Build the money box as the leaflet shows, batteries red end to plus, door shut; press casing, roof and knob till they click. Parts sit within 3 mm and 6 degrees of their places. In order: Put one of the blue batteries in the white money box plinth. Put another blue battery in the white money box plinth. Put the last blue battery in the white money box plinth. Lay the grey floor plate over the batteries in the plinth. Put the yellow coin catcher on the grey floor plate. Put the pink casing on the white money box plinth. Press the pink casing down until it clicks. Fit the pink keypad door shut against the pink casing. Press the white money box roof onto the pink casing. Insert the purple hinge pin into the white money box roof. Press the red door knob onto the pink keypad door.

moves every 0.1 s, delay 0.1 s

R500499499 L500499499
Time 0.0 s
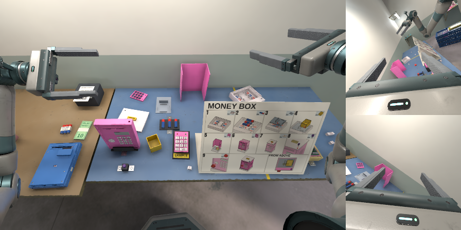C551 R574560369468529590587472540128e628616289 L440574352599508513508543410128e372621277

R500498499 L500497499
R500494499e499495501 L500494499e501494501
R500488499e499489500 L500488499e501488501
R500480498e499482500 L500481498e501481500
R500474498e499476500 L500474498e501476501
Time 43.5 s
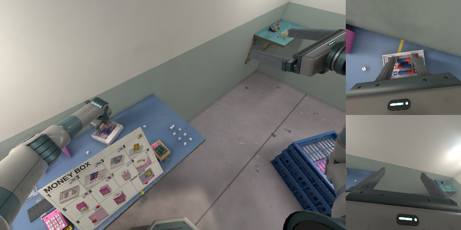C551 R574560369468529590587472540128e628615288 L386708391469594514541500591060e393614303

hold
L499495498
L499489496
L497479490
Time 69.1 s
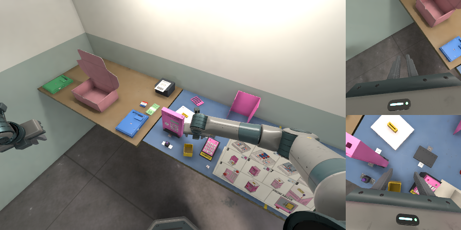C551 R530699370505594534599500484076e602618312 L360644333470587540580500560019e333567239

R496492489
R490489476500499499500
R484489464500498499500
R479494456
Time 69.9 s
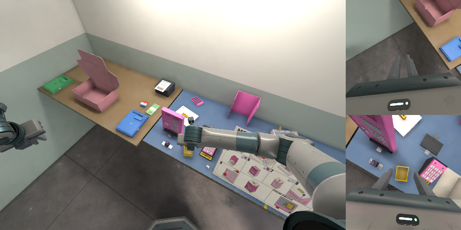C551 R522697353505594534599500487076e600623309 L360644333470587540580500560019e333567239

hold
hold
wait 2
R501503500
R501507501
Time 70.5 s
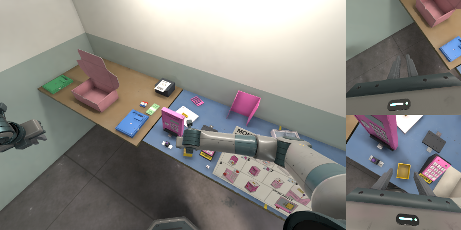C551 R521699352505594534599499488076e599624307 L360644333470587540580500560019e333567239

R502513503
R502517504e496501500
R502518505
R502517505
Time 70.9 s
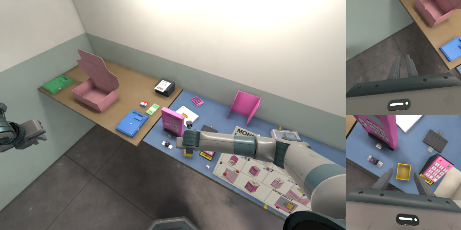C551 R521703353505594534599499488076e599625307 L360644333470587540580500560019e333567239

R501512504
R501508502
hold
hold
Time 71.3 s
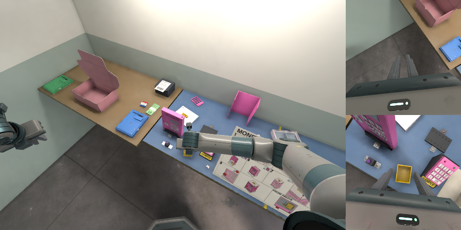C551 R521708354505594534599499488076e597626307 L360645333470587540580500560019e333567239

hold
R501499499500500500464
hold
hold
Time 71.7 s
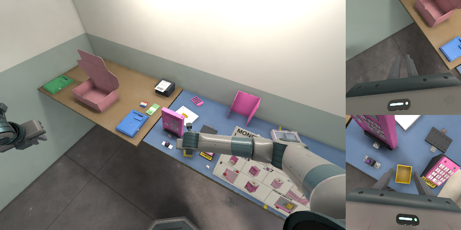C551 R521708354505594534599499488058e597626307 L360645333470587540580500560019e333567239

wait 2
R501497499
R501494499
R501487499
R501481499
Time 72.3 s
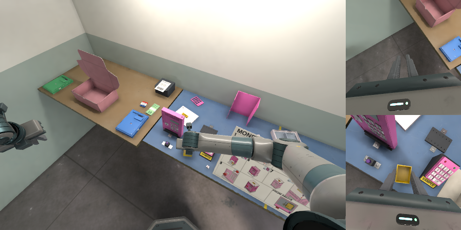C551 R521707354505594534599499488049e597626307 L360645333470587540580500560019e333567239

R501480499
R501482499
hold
R501493500
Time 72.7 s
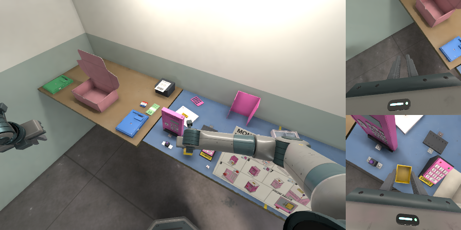C551 R521702354505594534599499488049e599624308 L360645333470587540580500560019e333567239

hold
hold
hold
R502493500
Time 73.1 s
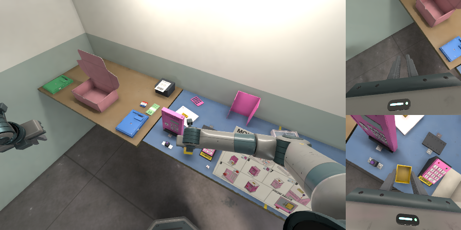C551 R521700354505594534599499488049e599624308 L360645333470587540580500560019e333567239

R504486502
R510471506
R518459511
R529449517
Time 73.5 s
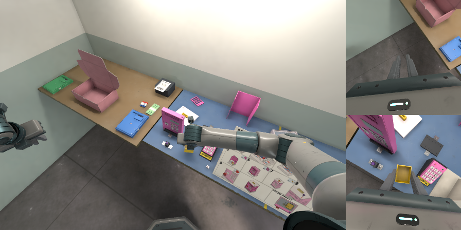C551 R523695356505594534599499488049e600622309 L361645333470587540580500560019e333567239

R541447521e536463509
R553451524e544459504
R562458526
R568467527
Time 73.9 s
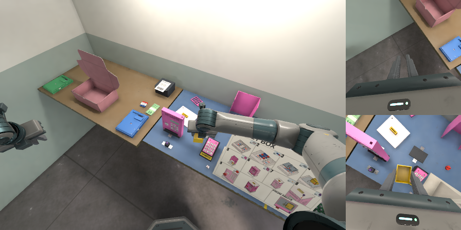C551 R536679363505594534599499488049e611612311 L361645333470587540580500560019e333567239

R572474526
R576481525
R578486523
R580491521e542468473
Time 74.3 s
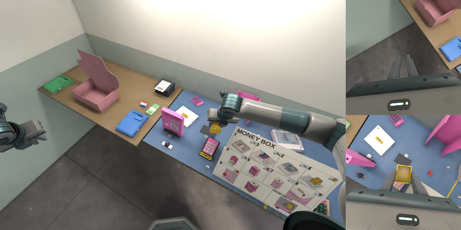C551 R559671371505594534599499488049e627600306 L360645333470587540580500560019e333567239

R580494519e538469473
R581498516
R581500513
R582503509
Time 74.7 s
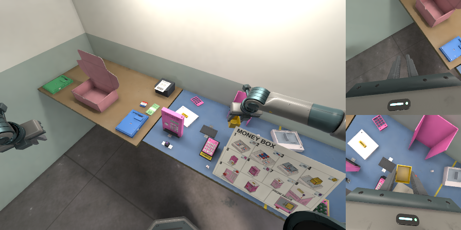C551 R585669377505594534599499488049e640589297 L360645333470587540580500560019e332567239

R583505506501500500500
R582508502
R582510499
R582511496
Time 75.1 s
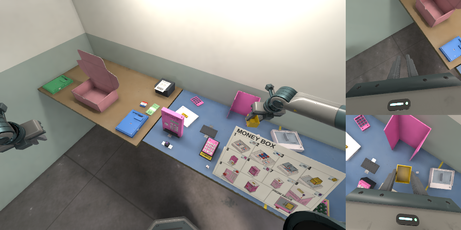C551 R611671379504594534599500488049e648583287 L360645333470587540580500560019e332567239

R582512494
R581514492e511488483
R579516489e508492487
R579519487e506495489
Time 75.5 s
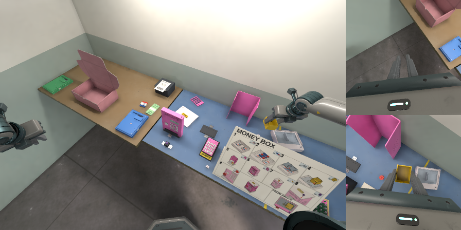C551 R638676378504594534599500488049e653578280 L360644333470587540580500560019e332567239

R578521485
R577525485
R573528486
R565531488
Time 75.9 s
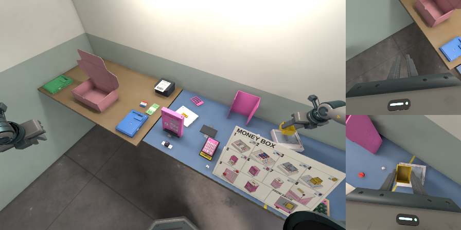C551 R663683373504594534599501488049e655577277 L360644334470587540580500560019e332567239

R554531490
R539527492
R524520495
R512512497
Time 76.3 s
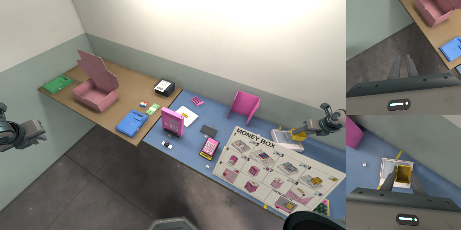C551 R680693370504594534599501488049e651585279 L360644334470587540580500560019e332567239

hold
hold
hold
R499499499
hold
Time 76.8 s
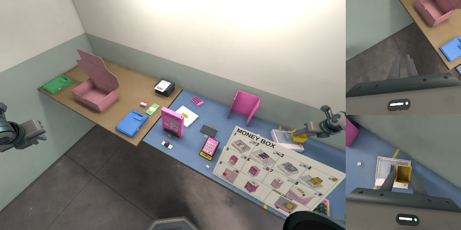C551 R682696370504594534599500488049e650588280 L360644333470587540580500560019e332567239

hold
hold
hold
R499498499
hold
R499498499
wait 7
R499501500
R498504502500499500500
R497508504
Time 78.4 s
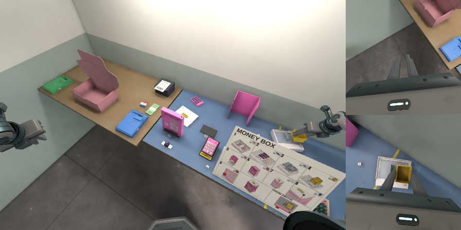C551 R682696370504594534599500488049e650588280 L360644334470587540580500560019e332567239

R496510505
R496511504
R498509503
R499507501
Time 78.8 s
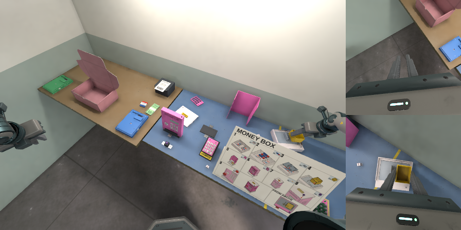C551 R681699372504594534599500489049e647591283 L360644333470587540580500560019e332567239

hold
R499505499
hold
R499505499500499501500
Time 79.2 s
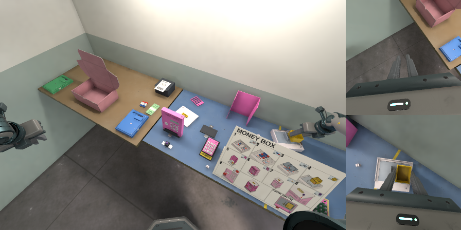C551 R682700373505594534599499488049e646593285 L360644334470587540580500560019e333567239

hold
hold
hold
R499503499
R499500499
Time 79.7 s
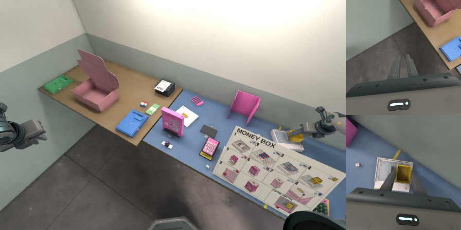C551 R682700373505594534599499489049e646593285 L360644334470587540580500560019e333567239

R499495499
R499489499
R500482499
R500478498
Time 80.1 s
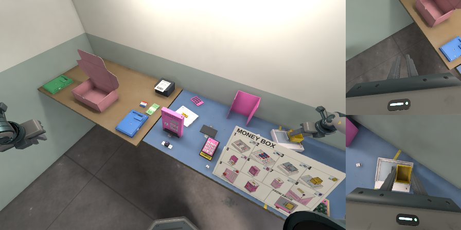C551 R681699372504594534599500489049e647592283 L360644334470587540580500560019e332567239

R499479498
R499484498
R499490499
hold
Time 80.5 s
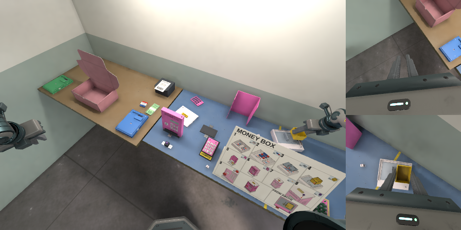C551 R681693372504594534599500489049e650587281 L360644334470587540580500560019e332567239

R499498500
hold
hold
hold
hold
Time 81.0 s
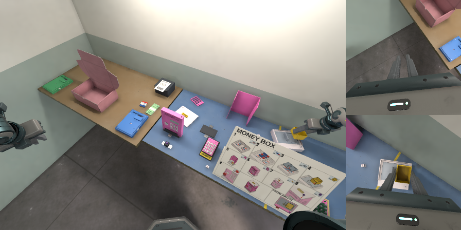C551 R681692372504594534599500489049e650586281 L360644333470587540580500560019e332567239

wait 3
R499501499
R498504499
R497510499
R496515499
R495517499
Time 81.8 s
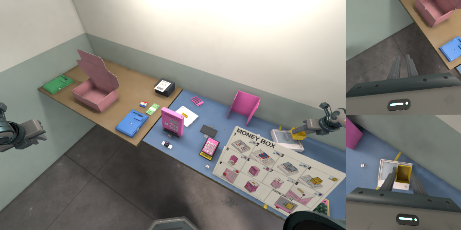C551 R680694373504594534599500489049e649587282 L360644334470587540580500560019e332567239

R495517499
R496514499
R499511499
R499507499
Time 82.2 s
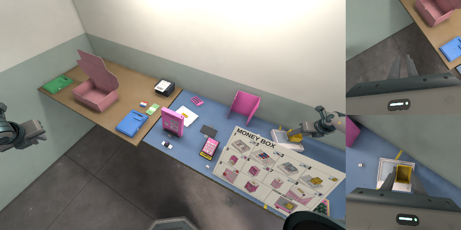C551 R679700372504594534599500489049e647591283 L360644333470587540580500560019e332567239

R499505499
hold
hold
hold
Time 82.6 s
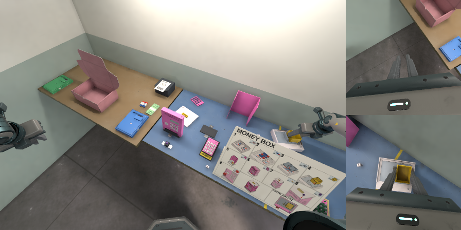C551 R679701373504594534599499489049e646593284 L360644334470587540580500560019e332567239

R500501499
R500500499500500500513
hold
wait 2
R499500499
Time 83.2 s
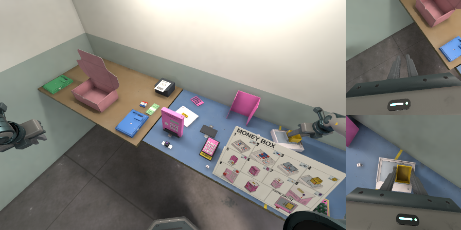C551 R679701373504594534599499489060e646593284 L360644334470587540580500560019e332567239

hold
R499499499
R499496499
R498490499
R495478500501501500500
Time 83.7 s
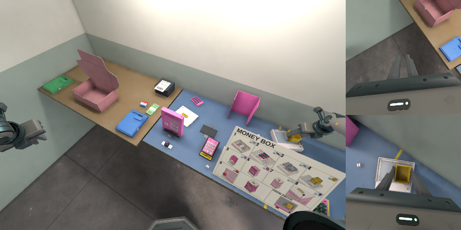C551 R679701373504594534599500489062e646593284 L360644334470587540580500560019e332567239

R491465502502502499500
R480453507503505499500
R469446511503507499495
R457445516504510499500
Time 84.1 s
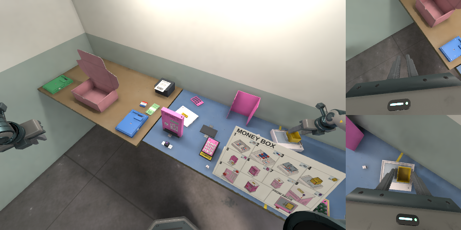C551 R677692374506593535599499487062e651585280 L360644333470587540580500560019e332567239

R448448519505511498495
R441453523506513498500
R437457526507513498495
R435462528507513498500
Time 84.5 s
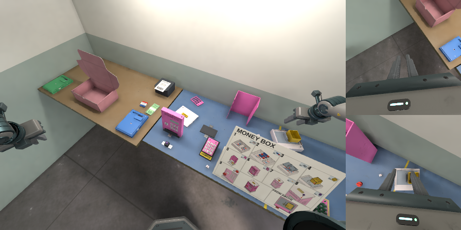C551 R661676380512591539597497475052e655576277 L360644334470587540580500560019e332567239

R435466530507513498497
R435473533507513499500e481514532
R438480536508512499500
R445490536507511499500
